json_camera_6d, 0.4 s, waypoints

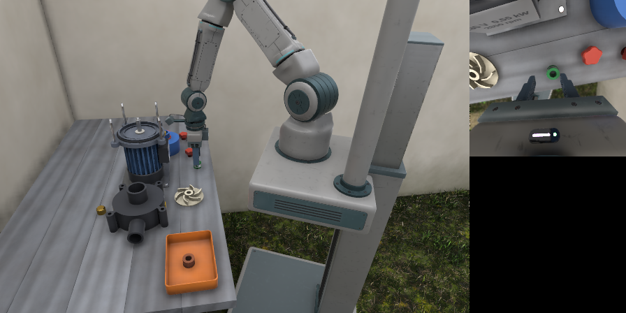R -139 3 1119, -2 85 52, -4 -52 85, 51. Base. Camera 1401, 2 -85 -52
{"arm": {"position": [-0.139, 0.003, 1.119], "rotation": [-0.999, 0.003, -0.042, -0.037, -0.522, 0.852], "gripper": 0.051}, "base": [0.000, 0.000, 0.000]}

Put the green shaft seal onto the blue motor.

{"arm": {"position": [-0.140, 0.017, 1.142], "rotation": [-0.999, 0.003, -0.041, -0.037, -0.517, 0.855], "gripper": 0.051}, "base": [0.000, 0.000, 0.000]}
